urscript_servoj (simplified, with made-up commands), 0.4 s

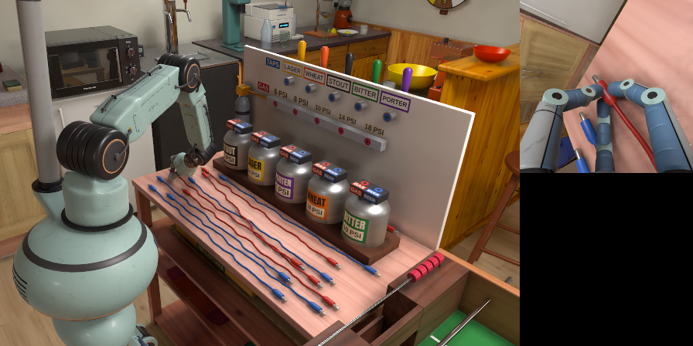R joints -28 66 91 97 43 23, 419 440 13, -6 77 -64, 6 -63 -77, 11, tips 0 -13 144, 13 3 144, -13 3 144. Torso joints 311. Base. Camera -305 -945 844, 57 67 -47, 78 -63 3
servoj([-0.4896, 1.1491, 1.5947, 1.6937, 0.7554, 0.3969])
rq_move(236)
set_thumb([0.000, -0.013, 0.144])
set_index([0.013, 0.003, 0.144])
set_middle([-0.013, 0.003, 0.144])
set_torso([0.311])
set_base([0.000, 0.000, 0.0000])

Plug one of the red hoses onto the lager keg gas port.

servoj([-0.4915, 1.1283, 1.6122, 1.6904, 0.7507, 0.4046])
rq_move(255)
set_thumb([0.000, -0.003, 0.139])
set_index([-0.004, -0.002, 0.135])
set_middle([0.004, -0.002, 0.135])
set_base([0.000, 0.000, -0.0001])
